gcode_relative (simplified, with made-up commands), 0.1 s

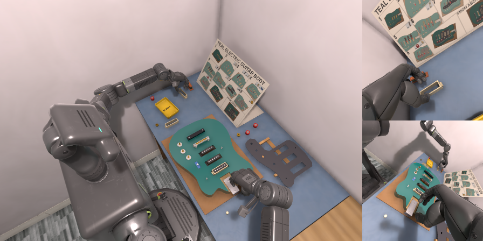R 378 -186 1013, 0 0 -100, -2 100 0, 27, tips 15 25 124, 23 67 126, 6 68 125, -10 41 66, -22 39 59. L 506 491 876, 0 -1 -100, -100 -7 0, 32, tips 15 -23 125, 24 -70 125, 7 -71 126, -10 -40 66, -21 -39 60. Base. Camera 126 -319 1890, 21 50 -84, 86 -51 -9

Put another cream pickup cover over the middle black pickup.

T2 G91 G1 X-0.2 Y0.9 Z-6.9 A0.3 B0.4 C0.4 S32.1
